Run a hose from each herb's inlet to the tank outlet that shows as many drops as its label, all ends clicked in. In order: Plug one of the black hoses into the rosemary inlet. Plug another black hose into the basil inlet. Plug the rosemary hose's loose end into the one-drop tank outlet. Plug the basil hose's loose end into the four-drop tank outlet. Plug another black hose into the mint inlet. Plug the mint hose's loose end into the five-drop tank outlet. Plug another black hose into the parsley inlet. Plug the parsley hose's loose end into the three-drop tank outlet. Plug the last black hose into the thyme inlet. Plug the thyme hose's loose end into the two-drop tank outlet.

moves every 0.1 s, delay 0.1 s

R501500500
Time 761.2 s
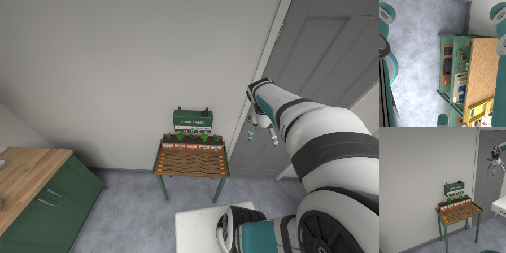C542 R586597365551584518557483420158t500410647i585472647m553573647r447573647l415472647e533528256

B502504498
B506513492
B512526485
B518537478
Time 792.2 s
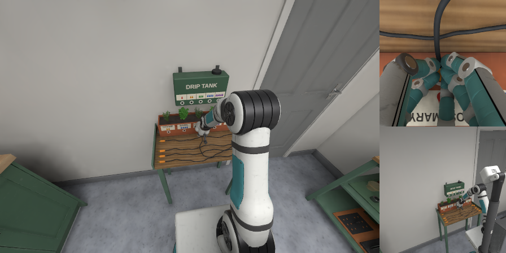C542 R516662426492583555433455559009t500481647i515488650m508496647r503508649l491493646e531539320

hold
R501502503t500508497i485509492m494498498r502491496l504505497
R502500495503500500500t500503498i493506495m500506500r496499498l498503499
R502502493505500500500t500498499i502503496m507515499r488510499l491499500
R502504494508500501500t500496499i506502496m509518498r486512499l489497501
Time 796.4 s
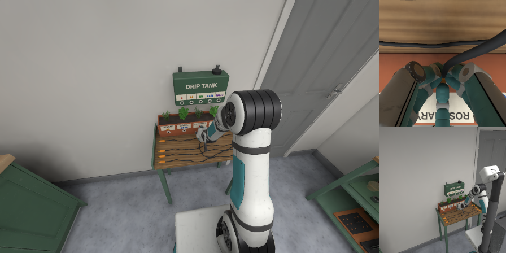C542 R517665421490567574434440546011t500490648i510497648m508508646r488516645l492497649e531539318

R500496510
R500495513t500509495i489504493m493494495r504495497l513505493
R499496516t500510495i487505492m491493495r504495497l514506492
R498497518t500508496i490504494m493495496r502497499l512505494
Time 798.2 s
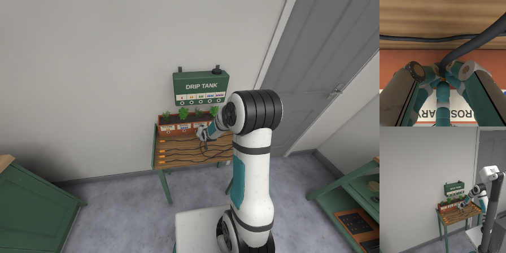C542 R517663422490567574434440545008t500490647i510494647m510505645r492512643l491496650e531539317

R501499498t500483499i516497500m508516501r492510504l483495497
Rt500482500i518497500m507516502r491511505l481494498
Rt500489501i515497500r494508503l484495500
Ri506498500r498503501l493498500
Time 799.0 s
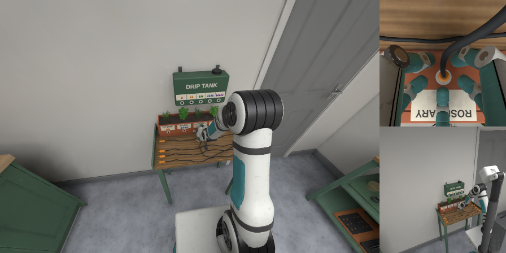C542 R518663422490569572434441547040t500472647i527491646m517522647r483523647l473491647e532538315

R501490490488500498500
R505490489489501497500
R503488489489500498500
R501484489486500499500
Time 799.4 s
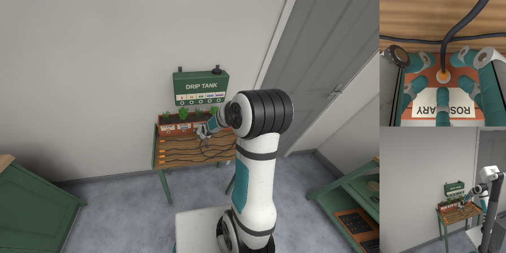C542 R519660417493581559433453557040t500472647i527491647m517523647r483523647l473492647e532535310

R501480488484499498500
R501480487491495497500
R498482486500490498500
R492484485504486498500
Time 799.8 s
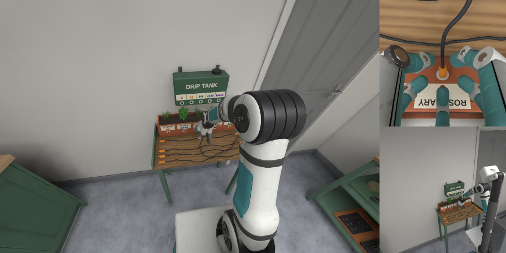C542 R518652411493589545428464560040t500472647i527491647m517523647r484523647l473492647e533532303

R486485484506483497500
R481487485506483496500
R478490487506483496500
R475493490506483496500
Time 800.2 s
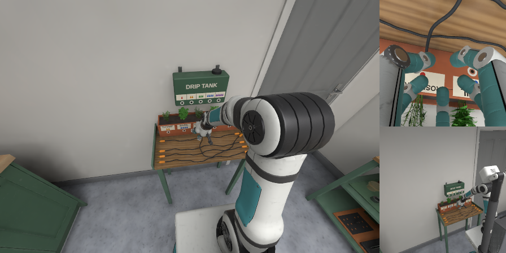C542 R511646406486586550414464537040t500472647i527491647m517523647r484523647l473492647e533529295

R474494491506483496500
R473495492506483496500
R473496492506484496500
R472497493506484496500
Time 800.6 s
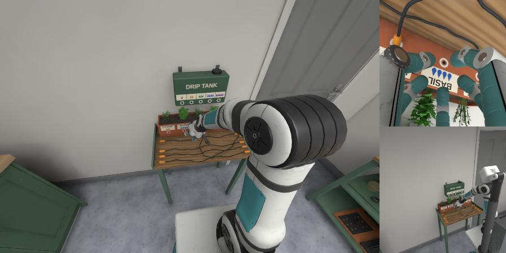C542 R498644402478582553406468510040t500472647i527491647m517523647r484523647l473492647e532529292

R471498494506483496500
R471499495504483495500
R471499495502483493500
R471499496499484492500
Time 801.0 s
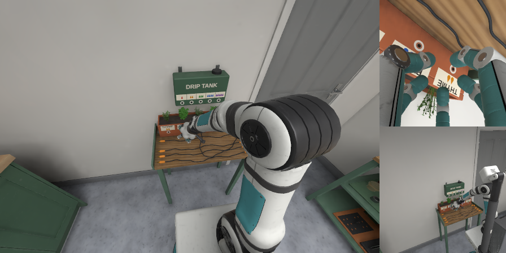C542 R483643400471581551404478480040t500472647i527491647m517523647r484523647l473492647e529529293

R472499497496485492500
R474500499495485492500
R476502499494485491500
R476503500493486491500
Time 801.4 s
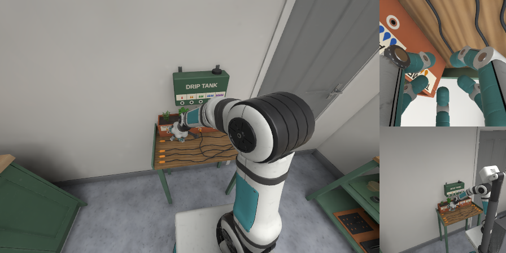C542 R472644399471587540408487462040t500472647i527491647m517523647r484523647l473492647e525531299

R476503501492486491500
R477505502492486491500
R477508503493486492500
R478510505493486492500
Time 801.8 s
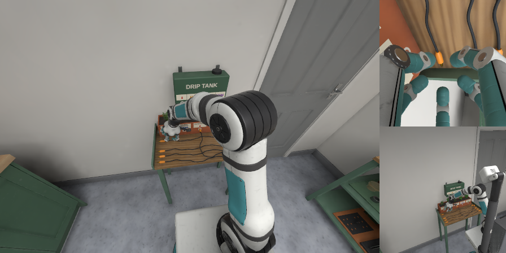C542 R462647399478595523417494444040t500472647i527491647m517523647r484523647l473492647e517537309

R480511506493486492500
R483514508493486492500
R485516509492485492500
R488518510492485493500
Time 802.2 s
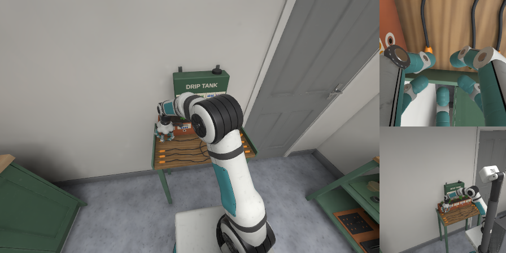C542 R453653402487599508431497428040t500472647i527491647m517523647r484523647l473492647e508547321

R492518511493486494500
R496515510494489495500
R498511507496492496500
R500505503498496498500
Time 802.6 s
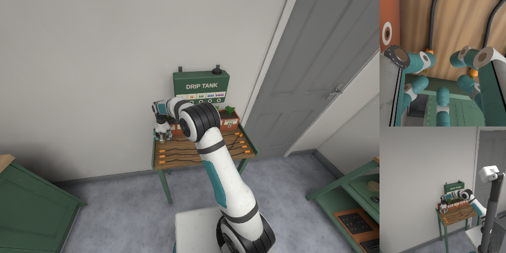C542 R450661406496600495446494416040t500472647i527491647m517523647r484523647l473492647e502558330

hold
hold
hold
hold
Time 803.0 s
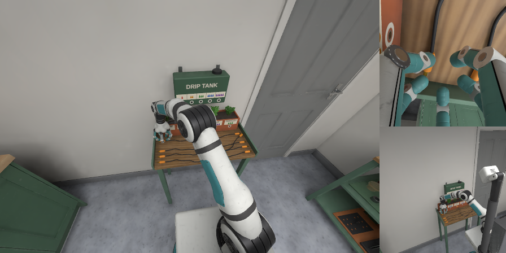C542 R450662407497600494448493415040t500472647i527491647m517523647r484523647l473492647e501559331

R500499500
hold
hold
R501498499
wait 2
